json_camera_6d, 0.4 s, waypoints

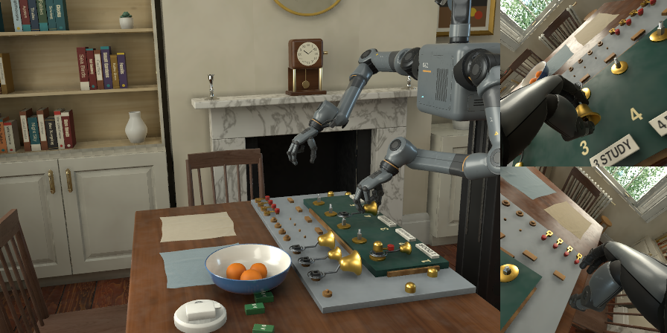R 217 -25 2033, 4 97 24, -98 9 -19, 54, tips 17 11 123, 27 82 125, 6 82 125, -13 40 67. L 404 138 1693, 5 97 24, 98 -9 15, 32, tips 17 -24 123, 26 -73 125, 6 -74 125, -14 -43 56. Base. Camera 654, -3 -97 -24
{"right": {"position": [0.217, -0.025, 2.033], "rotation": [0.201, 0.230, -0.952, -0.979, 0.085, -0.186], "gripper": 0.054, "thumb": [0.017, 0.011, 0.123], "index": [0.027, 0.082, 0.125], "middle": [0.006, 0.082, 0.125], "ring": [-0.013, 0.040, 0.067]}, "left": {"position": [0.404, 0.138, 1.693], "rotation": [-0.168, -0.233, 0.958, 0.985, -0.089, 0.151], "gripper": 0.032, "thumb": [0.017, -0.024, 0.123], "index": [0.026, -0.073, 0.125], "middle": [0.006, -0.074, 0.125], "ring": [-0.014, -0.043, 0.056]}, "base": [0.000, 0.000, 0.000]}

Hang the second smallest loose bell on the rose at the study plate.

{"right": {"position": [0.217, -0.025, 2.033], "rotation": [0.200, 0.230, -0.952, -0.979, 0.085, -0.185], "gripper": 0.054, "thumb": [0.017, 0.011, 0.123], "index": [0.027, 0.082, 0.125], "middle": [0.006, 0.082, 0.125], "ring": [-0.013, 0.040, 0.066]}, "left": {"position": [0.404, 0.156, 1.697], "rotation": [-0.168, -0.234, 0.958, 0.985, -0.088, 0.151], "gripper": 0.018, "thumb": [0.019, -0.045, 0.117], "index": [0.025, -0.061, 0.123], "middle": [0.006, -0.063, 0.122], "ring": [-0.013, -0.043, 0.056]}, "base": [0.000, 0.000, 0.001]}
